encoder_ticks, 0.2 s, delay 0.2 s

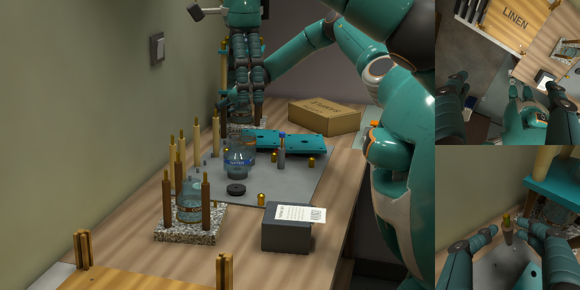R joints 71 113 -106 82 -138 24 12, 343 -854 116, 38 -69 -62, -88 -48 -1, 31, tips 0 -25 146, 12 23 146, -12 23 147. L joints 138 56 -85 62 -60 115 -49, 492 187 468, 0 0 -100, 0 -100 0, 126, tips 0 75 145, 12 -74 147, -12 -74 147. Torso joints 463. Base. Camera 671 1088 703, -14 -93 -34, -99 16 -1
2859,3335,846,2980,473,2323,2189,31,0,-25,146,12,23,146,-12,23,147,3613,2680,1075,2758,1361,3356,1496,126,0,75,145,12,-74,147,-12,-74,147,463,0,0,2048

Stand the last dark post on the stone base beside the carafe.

2859,3335,846,2980,473,2323,2189,14,0,-15,146,12,17,146,-12,15,147,3613,2679,1075,2758,1361,3356,1496,126,0,75,145,12,-74,147,-12,-74,147,463,0,0,2048
